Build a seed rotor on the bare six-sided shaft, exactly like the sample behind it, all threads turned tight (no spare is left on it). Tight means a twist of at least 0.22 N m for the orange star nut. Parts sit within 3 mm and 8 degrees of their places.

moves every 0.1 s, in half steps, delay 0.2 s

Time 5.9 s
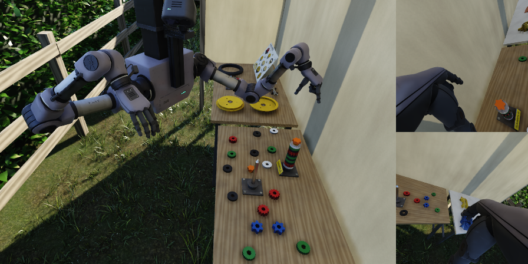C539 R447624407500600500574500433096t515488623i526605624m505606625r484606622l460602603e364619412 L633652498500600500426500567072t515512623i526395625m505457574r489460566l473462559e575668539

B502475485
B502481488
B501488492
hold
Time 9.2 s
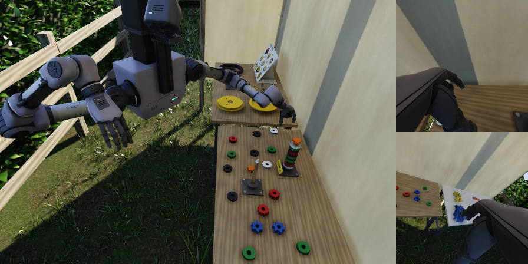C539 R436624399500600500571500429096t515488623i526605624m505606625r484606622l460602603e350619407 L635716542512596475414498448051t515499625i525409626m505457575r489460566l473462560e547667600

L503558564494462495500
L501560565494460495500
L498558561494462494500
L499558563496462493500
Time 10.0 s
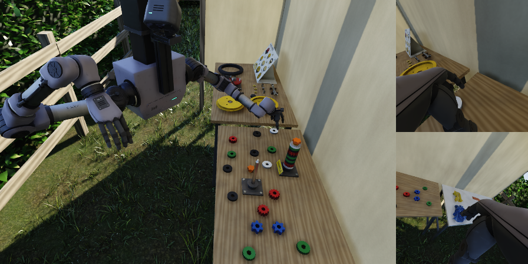C539 R436624399500600500571500429096t515488623i526605624m505606625r484606622l460602603e350619407 L636741569533592479455496411051t515499625i525409626m505457575r489460566l473462560e537682597

L497554558498464494500
L499542544498472494500
L499530530501480496500
L498516515501488497500
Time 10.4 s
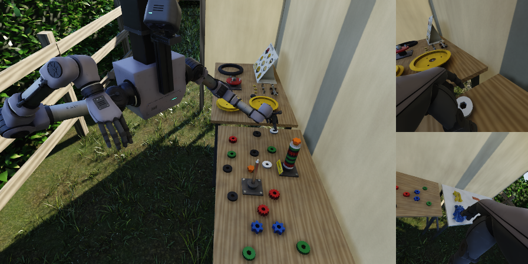C539 R436624399500600500571500429096t515488623i526605624m505606625r484606622l460602603e350619407 L636753583543590488482495402051t515499625i525409626m505457575r489460566l473462560e535690591

hold
hold
hold
hold
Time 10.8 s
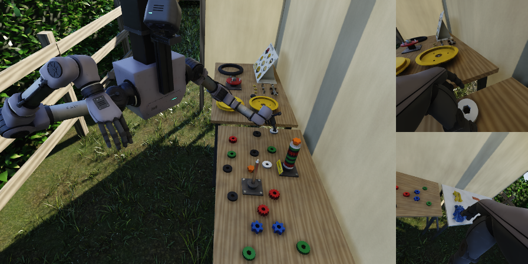C539 R436624399500600500571500429096t515488623i526605624m505606625r484606622l460602603e350619407 L636755585544589490487496401051t515499625i525409626m505457575r489460566l473462560e535692588

E501500
E512500
E533501
E562503
E591504
E617505
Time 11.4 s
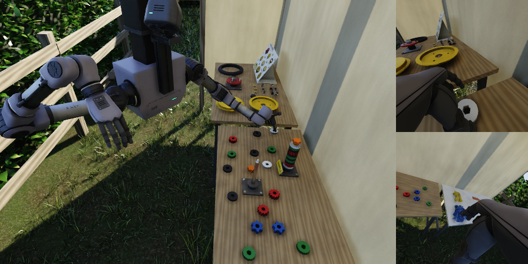C539 R436624399500600500571500429096t515488623i526605624m505606625r484606622l460602603e350619407 L636755585544589490487496401051t515499625i525409626m505457575r489460566l473462560e535692588

E640505
E657506
E669507
E673507
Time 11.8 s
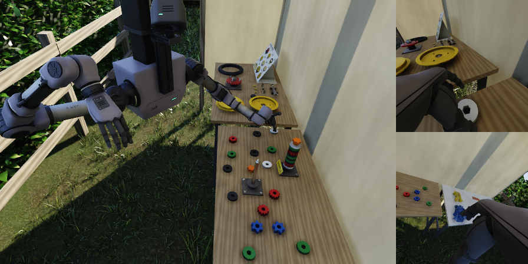C539 R436624399500600500571500429096t515488623i526605624m505606625r484606622l460602603e350619407 L636755585544589490487496401051t515499625i525409626m505457575r489460566l473462560e535692588

E670507
E661506
E646506
E624505
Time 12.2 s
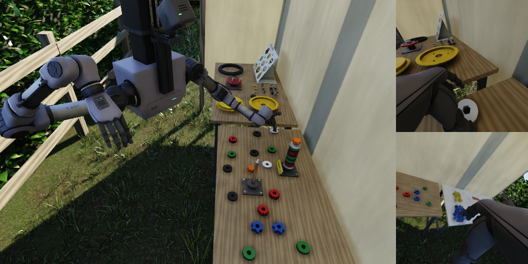C539 R436624399500600500571500429096t515488623i526605624m505606625r484606622l460602603e350619407 L636755585544589490487496401051t515499625i525409626m505457575r489460566l473462560e535692588

E597504
E566503
hold
hold
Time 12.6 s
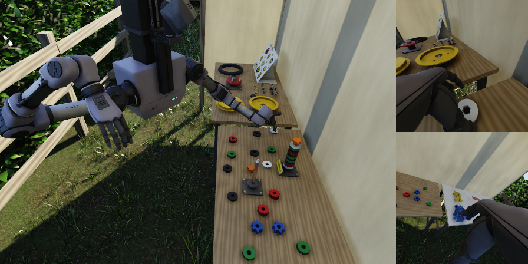C539 R436624399500600500571500429096t515488623i526605624m505606625r484606622l460602603e350619407 L636755585544589490487496401051t515499625i525409626m505457575r489460566l473462560e535692588

hold
hold
hold
hold
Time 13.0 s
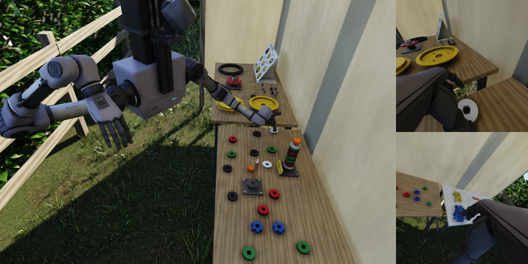C539 R436624399500600500571500429096t515488623i526605624m505606625r484606622l460602603e350619407 L636755585544589490487496401051t515499625i525409626m505457575r489460566l473462560e535692588

hold
L498514500500502500500t500498500i500503500
L498528498t500495500i499507500
L498538498500502500500t500492500i499510500
L498536498t500490500i499511500
L498530500t500490500i499511500
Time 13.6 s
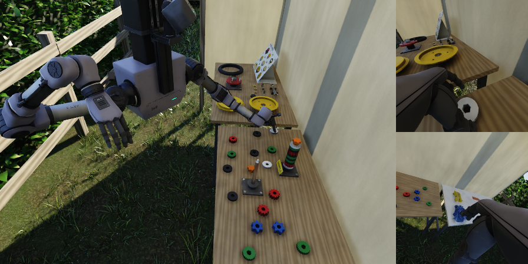C539 R436624399500600500571500429096t515488623i526605624m505606625r484606622l460602603e350619407 L635759584544589490486496401045t515496625i524414626m505457575r489460566l473462560e534694585

L500518500t500491500i499511500
L500508500t500500499i500503500m500500499
Lt500493499i499508498m500500497r500500498l500500498
Lt501485499i499514497r500500497
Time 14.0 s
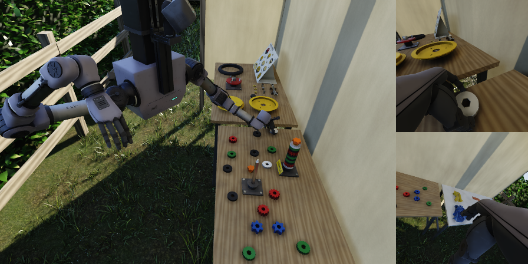C539 R436624399500600500571500429096t515488623i526605624m505606625r484606622l460602603e350619407 L635764584544589490485496401034t515489625i523423626m505457575r489460566l473462560e534696582

L498502498t501482499i499516497m500500497l500500497
L498492500t501480498i499518497m500500497r500500497
L498482498500502500500m500500497r500500497l500500498
L491468484500510500500m500500497l500500498
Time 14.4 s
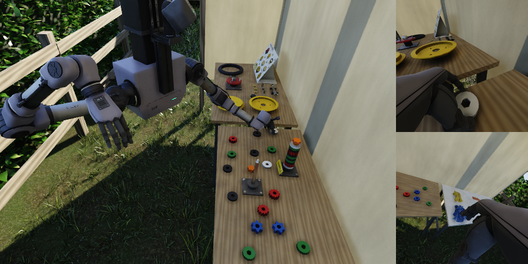C539 R436624399500600500571500429096t515488623i526605624m505606625r484606622l460602603e350619407 L635764584544589489485495401033t515488624i523423625m505456571r489460563l473462557e534696583

L483460463500520500500t503481498i498519496m500500497r500500497l500500498
L472454443500530500500
L464448427500536500500t504481498m500500497r500499497l500499498
L463446421500538500500
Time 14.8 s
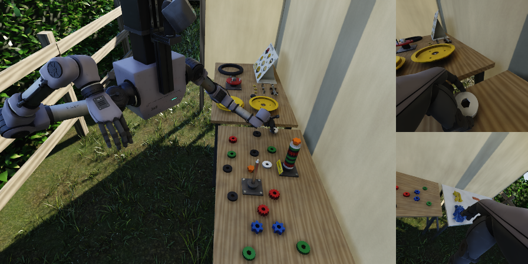C539 R436624399500600500571500429096t515488623i526605624m505606625r484606622l460602603e350619407 L632756577543589484473496404033t513488624i523424626m505456567r489460559l473462555e531692592

L463446419500540500500m500500497r500499498l500499498
L463446417498540502500
L465446417498540502500
L467448417500540500500m500499499r500499499l500499499
